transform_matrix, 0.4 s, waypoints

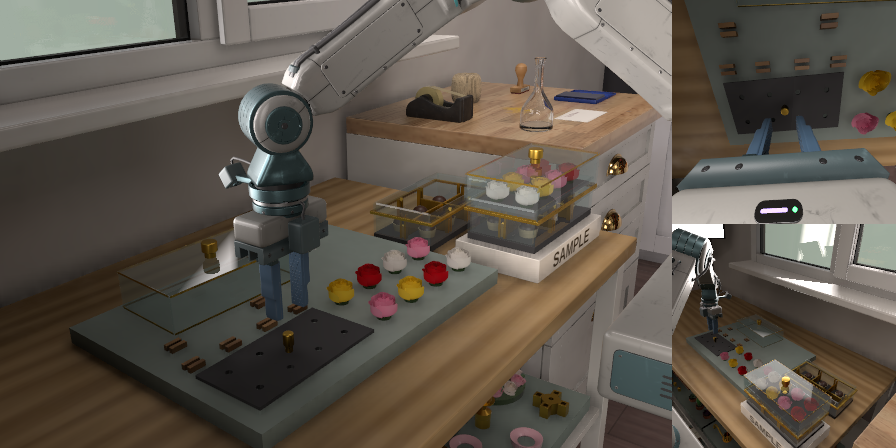R 485 405 99, 0 1 -100, -1 -100 -1, 34. Base. Camera -43 949 480, 59 -72 -35, -78 -62 -4
matrix: 1.000 -0.009 -0.004 0.485 -0.009 -1.000 0.007 0.405 -0.004 -0.007 -1.000 0.099; gripper: 0.034
base: 0.000 0.000 0.000

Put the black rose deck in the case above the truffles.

matrix: 1.000 -0.009 -0.002 0.487 -0.009 -1.000 0.009 0.403 -0.002 -0.009 -1.000 0.049
